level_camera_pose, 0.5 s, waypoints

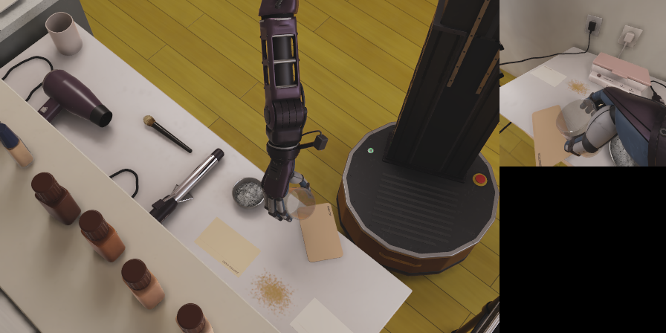R 62 1095 496, 43 89 -15, -61 16 -78, 57, tips 13 5 105, 18 74 106, 3 75 106, -10 74 102, -23 71 92. Camera 1192, -3 88 47, 100 3 0
R516774374543589485439516422057t500500500i500500500m500500500r500500500l500500500

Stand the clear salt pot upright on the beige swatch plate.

R524774369560567457438505422043t500516499i500491500m500495500r500497500
